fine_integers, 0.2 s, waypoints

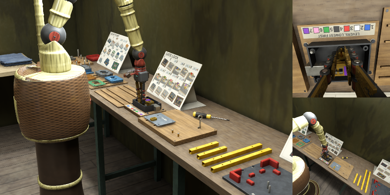R 509 26 63, 4 1 -100, -24 97 0, 17. Base. Camera -19 -1983 801, 25 91 -33, 96 -27 -1
50854,2581,6263,-3797,30721,93,1716,0,0,0

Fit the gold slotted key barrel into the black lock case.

50781,2509,6121,-3830,30647,116,899,10,-14,-1
